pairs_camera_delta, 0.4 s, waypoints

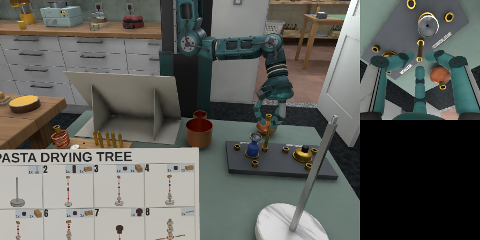R 302 7 780, 1 88 47, -19 -46 87, 23, tips 0 -20 152, 17 10 152, -17 10 152. Base. Camera 550, -1 -86 -51

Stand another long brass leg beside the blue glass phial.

position x=-43 y=-25 z=-17 rotation rx=+0.8 ry=+11.6 rz=+6.8 grip=+4 thumb thumb_x=+0 thumb_y=-2 thumb_z=+0 index index_x=+2 index_y=+1 index_z=+0 middle middle_x=-2 middle_y=+1 middle_z=+0
